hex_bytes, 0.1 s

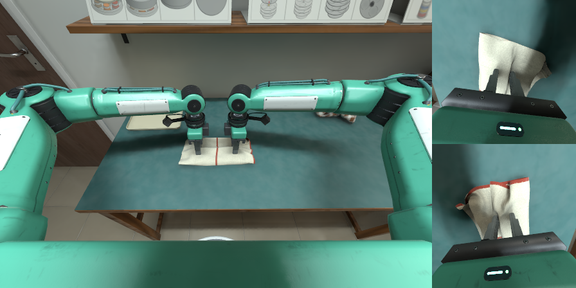R 75 479 379, 0 99 -13, 2 -13 -99, 26. L -69 479 374, 1 99 -14, -3 14 99, 25. Base. Head 0 50. Camera 1286, 0 77 64, 100 0 0

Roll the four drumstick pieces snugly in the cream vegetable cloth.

7F57F97E27DA804801C488008027D7814802803C61800800800800800
